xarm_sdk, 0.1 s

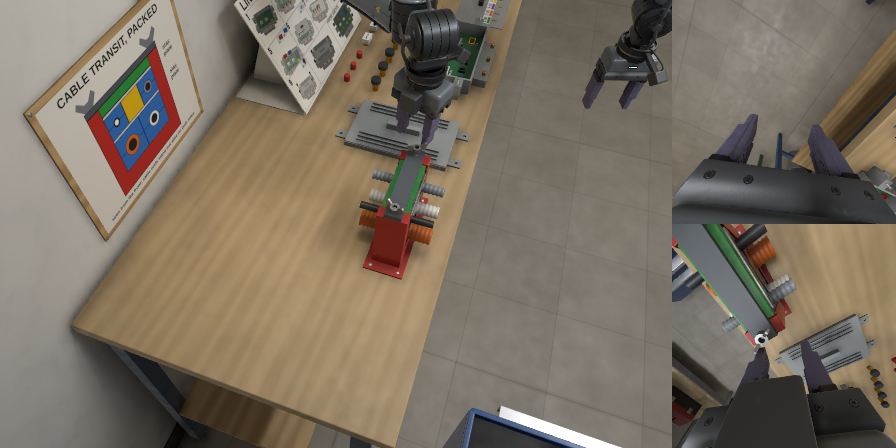R 370 -299 187, 0 0 -100, -97 -26 0, 46. L 489 150 120, 0 0 -100, -58 -81 0, 70. Base. Camera 872 -834 894, -47 33 -81, 57 82 0
right.set_servo_cartesian([370.1, -299.3, 187.1, 179.8, 0.0, -75.1])
right.set_gripper_position(413)
left.set_servo_cartesian([489.0, 149.9, 120.3, 179.8, 0.1, -35.6])
left.set_gripper_position(630)
base.move(0.0, 0.0, 0.0)

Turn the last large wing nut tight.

right.set_servo_cartesian([389.5, -320.2, 187.1, 180.2, -0.3, -75.1])
right.set_gripper_position(417)
left.set_servo_cartesian([489.6, 150.6, 120.5, 179.9, 0.1, -35.6])
base.move(0.2, 0.0, 0.0)
